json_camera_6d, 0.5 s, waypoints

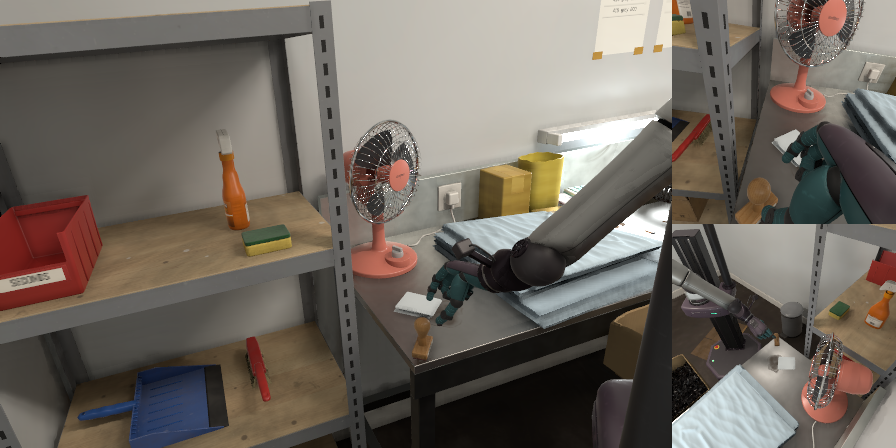R 192 158 843, -43 80 42, -8 -50 86, 35, tips 15 12 124, 15 81 125, 6 44 74, -10 40 66, -21 39 60. Camera 1382, -8 -92 -38
{"arm": {"position": [0.192, 0.158, 0.843], "rotation": [-0.897, -0.341, -0.280, -0.079, -0.500, 0.862], "gripper": 0.035, "thumb": [0.015, 0.012, 0.124], "index": [0.015, 0.081, 0.125], "middle": [0.006, 0.044, 0.074], "ring": [-0.010, 0.040, 0.066], "little": [-0.021, 0.039, 0.060]}}

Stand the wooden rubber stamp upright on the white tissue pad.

{"arm": {"position": [0.171, 0.193, 0.855], "rotation": [-0.898, -0.344, -0.274, -0.073, -0.498, 0.864], "gripper": 0.034, "thumb": [0.015, 0.012, 0.124], "index": [0.015, 0.081, 0.125], "middle": [0.006, 0.044, 0.074], "ring": [-0.010, 0.040, 0.066], "little": [-0.021, 0.039, 0.060]}}
